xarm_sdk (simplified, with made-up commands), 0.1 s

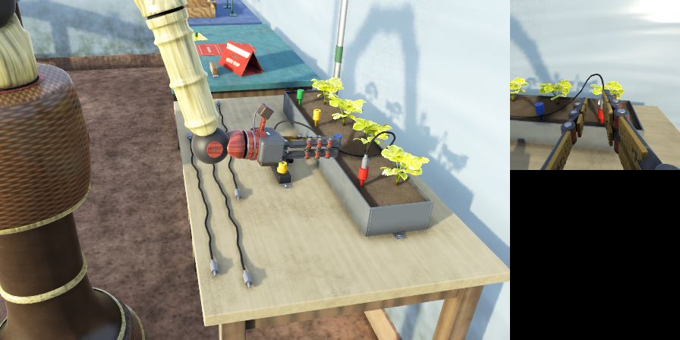R 628 -543 187, 95 -27 -12, -27 -96 6, 26. Base. Camera -36 -1260 670, 47 73 -50, 84 -54 2
arm.set_servo_cartesian([627.7, -542.8, 187.3, 153.4, -82.2, 10.9])
arm.set_gripper_position(167)
base.move(0.0, 0.0, 0.0)

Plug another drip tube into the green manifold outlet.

arm.set_servo_cartesian([593.7, -516.1, 187.7, 157.3, -71.2, 15.7])
arm.set_gripper_position(193)
base.move(-0.1, 0.0, 0.0)
